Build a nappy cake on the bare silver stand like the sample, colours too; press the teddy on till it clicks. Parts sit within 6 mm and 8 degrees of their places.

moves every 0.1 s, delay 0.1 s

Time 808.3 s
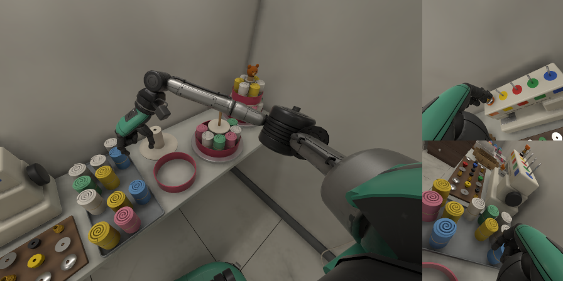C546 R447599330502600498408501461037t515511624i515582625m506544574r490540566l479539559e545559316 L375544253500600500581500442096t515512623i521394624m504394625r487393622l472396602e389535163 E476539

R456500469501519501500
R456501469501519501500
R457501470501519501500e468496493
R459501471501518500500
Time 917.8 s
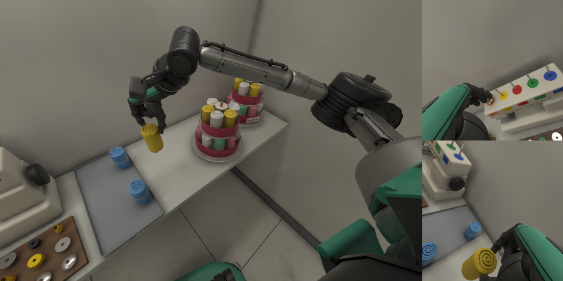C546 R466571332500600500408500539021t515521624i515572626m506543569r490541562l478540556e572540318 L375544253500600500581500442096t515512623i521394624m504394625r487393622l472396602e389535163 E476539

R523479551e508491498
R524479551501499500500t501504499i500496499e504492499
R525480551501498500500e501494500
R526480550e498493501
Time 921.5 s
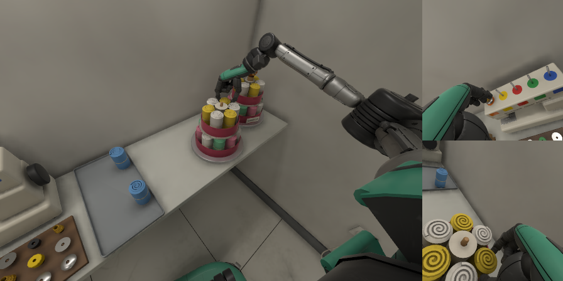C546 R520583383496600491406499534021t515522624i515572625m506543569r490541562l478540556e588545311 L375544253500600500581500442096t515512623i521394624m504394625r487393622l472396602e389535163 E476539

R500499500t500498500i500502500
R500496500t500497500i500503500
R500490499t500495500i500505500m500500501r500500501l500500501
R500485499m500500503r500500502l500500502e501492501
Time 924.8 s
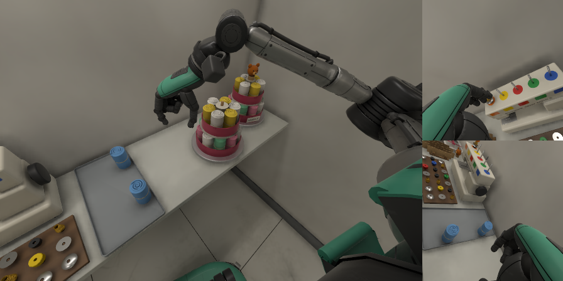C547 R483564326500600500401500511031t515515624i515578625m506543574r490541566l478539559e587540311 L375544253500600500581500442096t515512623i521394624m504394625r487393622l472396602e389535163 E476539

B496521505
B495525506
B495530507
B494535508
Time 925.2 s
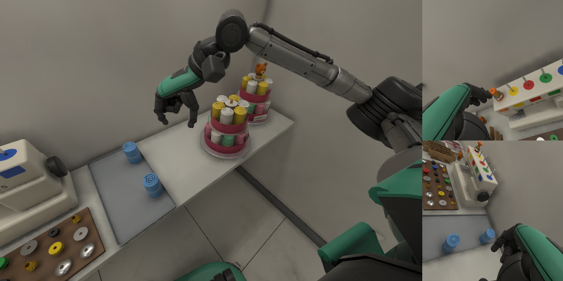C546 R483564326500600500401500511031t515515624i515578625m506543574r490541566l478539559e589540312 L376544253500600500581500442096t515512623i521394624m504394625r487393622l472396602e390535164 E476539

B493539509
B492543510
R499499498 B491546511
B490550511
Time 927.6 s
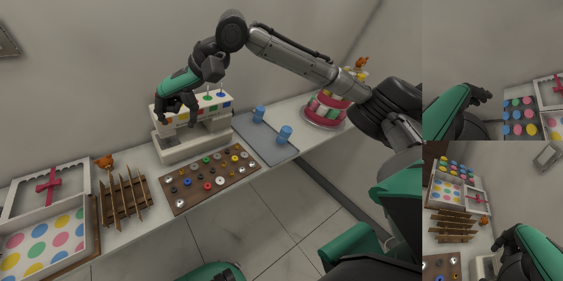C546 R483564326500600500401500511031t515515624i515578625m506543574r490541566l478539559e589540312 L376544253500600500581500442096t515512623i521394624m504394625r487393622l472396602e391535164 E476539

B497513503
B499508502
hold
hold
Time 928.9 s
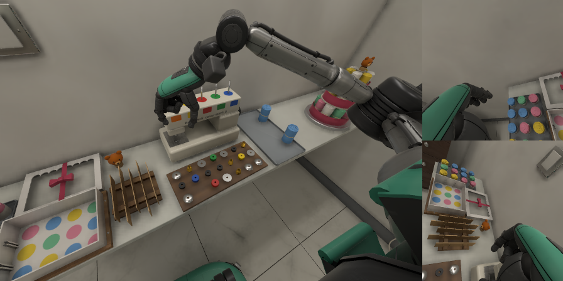C546 R484564326500600500401500512031t515515624i515578625m506543574r490541566l478539559e588540311 L376544254500600500581500441096t515512623i521394624m504394625r487393622l472396602e389535163 E476539

E589488
E613485
E618484
E603487
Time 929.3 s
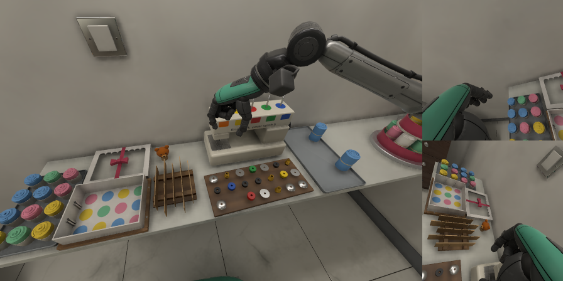C544 R518565326500600500410500545031t515515624i515578625m506543574r490541566l478539559e611541276 L392545293500600500556500417096t515512623i521394624m504394625r487393622l472396602e374536204 E496536

E571491
hold
hold
hold
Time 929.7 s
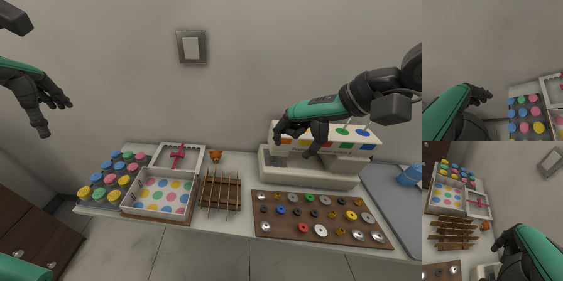C542 R546566316500600500428500569031t515515624i515578625m506543574r490541566l478539559e621542241 L416546322500600500530500404096t515512623i521394624m504394625r487393622l472396602e373537242 E514534

hold
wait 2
R493506507t500499500i500501500
R485514516
R477523525
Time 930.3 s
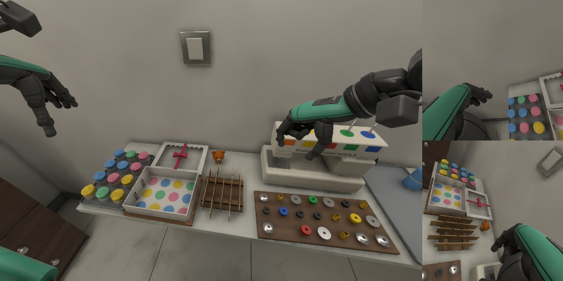C542 R547567316500600501428500570031t515515624i515579625m506543574r490541566l478539559e620542241 L417546323500600500529500404096t515512623i521394624m504394625r487393622l472396602e373537244 E514534

R473527531500501500500i500501500
R470529534
R470530534500501500500
R470530533
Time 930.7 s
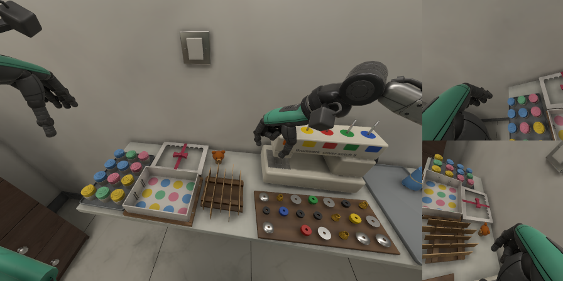C542 R536577327500600500429500570032t515514624i515580625m506543574r490541566l478539559e613547253 L417546323500600500529500404096t515512623i521394624m504394625r487393622l472396602e373537243 E514534

R469530533501502500500
R469530534e469509527
R469530534e467508525
R470529535e463509524
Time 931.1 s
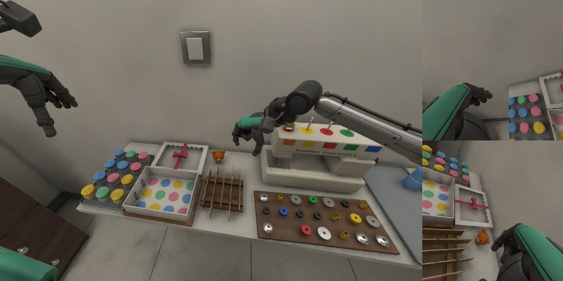C542 R524590341500600499430501571032t515514624i515580625m506543574r490541566l478539559e600551265 L417546323500600500529500404096t515512623i521394624m504394625r487393622l472396602e373537243 E514534

R470529534501501501500e460510522
R470530534e458509520
R471529532501501500500
R477523526501501500500
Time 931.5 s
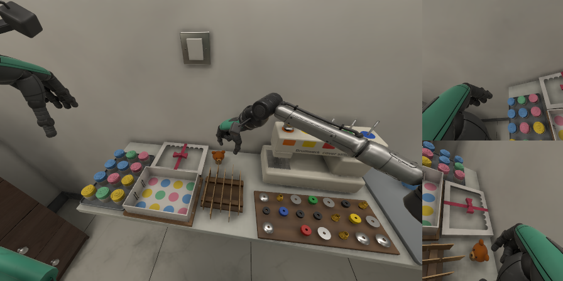C542 R511602355500600499430500571032t515514624i515580625m506543574r490541566l478539559e584555274 L417546323500600500529500404096t515512623i521394624m504394625r487393622l472396602e373537243 E514534

R484515518
R492507510
hold
R501500500
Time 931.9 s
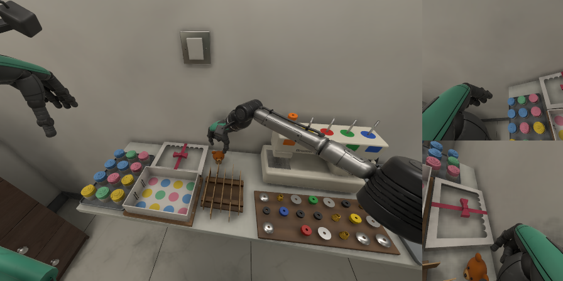C542 R504609362500600499430501572032t515514624i515580625m506543574r490541566l478539559e572557278 L417546323500600500529500404096t515512623i521394624m504394625r487393622l472396602e374537243 E514534

hold
R501501500
R501507498
R502513496
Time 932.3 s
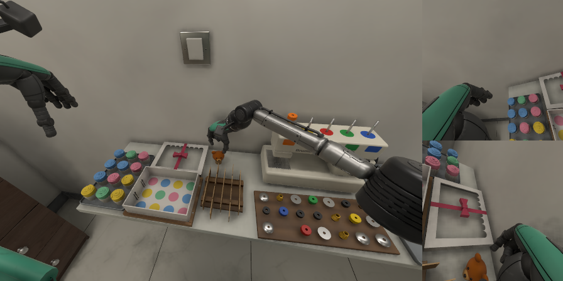C542 R504609362500600500430500572032t515514624i515580625m506543574r490541566l478539559e572557278 L417546323500600500529500404096t515512623i521394624m504394625r487393622l472396602e373537243 E514534

R502516496
R501516498
R500515499
R500513500t500503500i500497500
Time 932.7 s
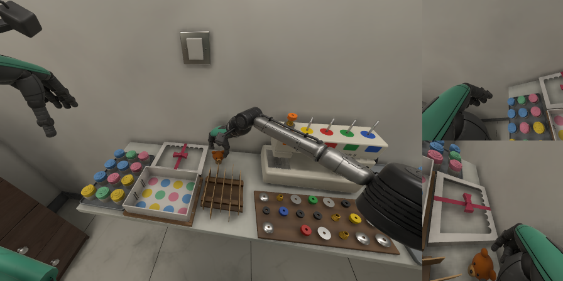C542 R505615361500600500430500572032t515514624i515580625m506543574r490541566l478539559e572560277 L417546323500600500529500404096t515512623i521394624m504394625r487393622l472396602e373537243 E514534

R500509500t500505500i500495500
R500506500i500495500
R500503500500501500500t500504500i500495500
Rt500503500i500495500
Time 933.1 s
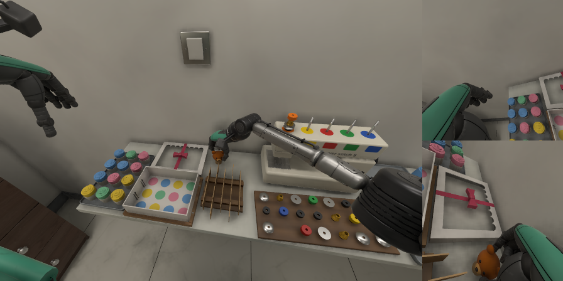C542 R505620361500600500430500572026t515518624i515576625m506543574r490541566l478539559e572562277 L417546323500600500529500404096t515512623i521394624m504394625r487393622l472396602e373537243 E514534

Rt500503500
Rt500499500i500499500
Rt500503500i500496499m500500499r500500498l500500499
Ri501496499m500500498r500500497l500501498
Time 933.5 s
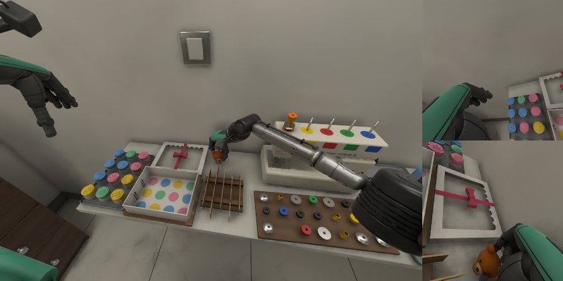C542 R505620361500600500431500572024t515519624i515573626m506543574r490541566l478539559e571562277 L417546323500600500529500404096t515512623i521394624m504394625r487393622l472396602e373537243 E514534

Rt501505499i501496499m500500497l501500497
Rm500500497r500500497l501501497
Rm500500497r500500497
Rt500504500i500496500m500501498
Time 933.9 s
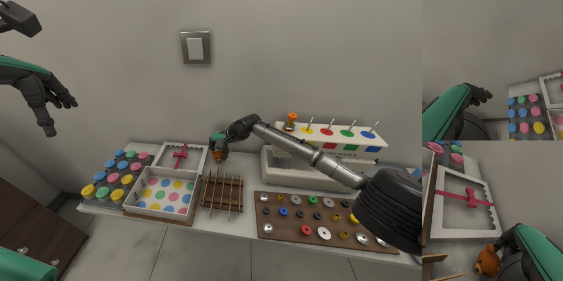C542 R505620361500600500431500572023t515520624i515572625m506543571r490541563l479539556e571562277 L417546323500600500529500404096t515512623i521394624m504394625r487393622l472396602e373537243 E514534

hold
hold
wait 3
R500487499
R500473499
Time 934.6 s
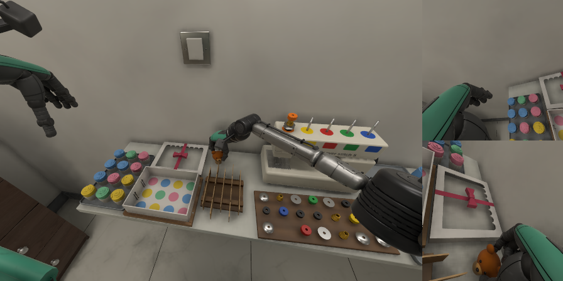C542 R505620361500600500431500572023t515520624i515572626m506544569r490541561l479540555e571562277 L417546323500600500529500404096t515512623i521394624m504394625r487393622l472396602e373537243 E514534

R500457500e509480504
R500449499
R501445494
R502447488500502500500
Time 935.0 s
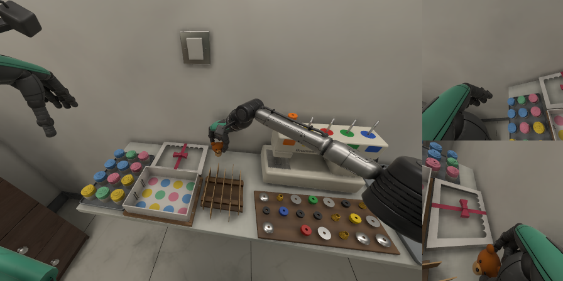C542 R505605361500600500431500573023t515520624i515572626m506544569r490541561l479540555e575555278 L417546323500600500529500404096t515512623i521394624m504394625r487393622l472396602e373537243 E514534

R505453476500505500500
R508460466499507500500
R509464459499508499500e531484488
R509465457499509499500e529482488
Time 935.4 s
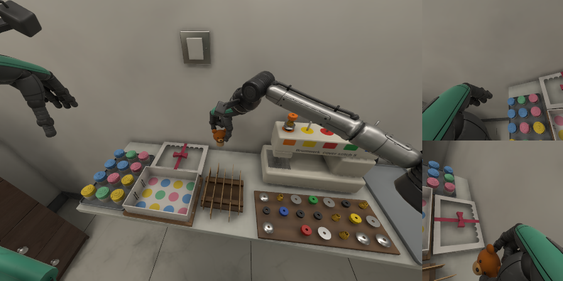C542 R507586353500600500436499577023t515520624i515572626m506544569r490541561l479540555e584548276 L417546323500600500529500404096t515512623i521394624m504394625r487393622l472396602e373537243 E514534

R509466457499509500500
R509467457499509500500
R509466458499509500500
R508468460499508499500
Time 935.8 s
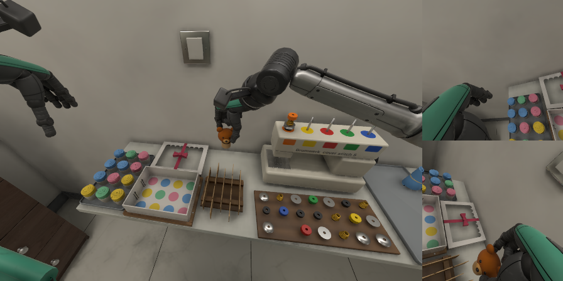C542 R510571336499600501446499584023t515520624i515572626m506544569r490541561l479540555e595542271 L417546323500600500529500404096t515512623i521394624m504394625r487393622l472396602e373537243 E514534

R506474468499507499500
R504481477499505499500
R502491488
R501497496
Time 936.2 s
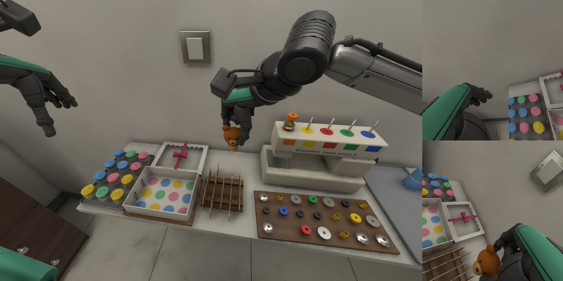C542 R513560322500600501455499589023t515520624i515572626m506544569r490541561l479540555e599537268 L417545323500600500529500404096t515512623i521394624m504394625r487393622l472396602e373537244 E514534

hold
hold
R500499500
B501496499
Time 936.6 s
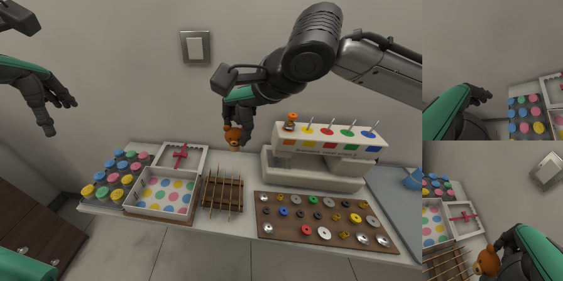C542 R513559321500600500455500589023t515520624i515572626m506544569r490541561l479540555e600536268 L417546323500600500529500404096t515512623i521394624m504394625r487393622l472396602e373537243 E514534

B502489498
B503480496
B505472494
B506464492
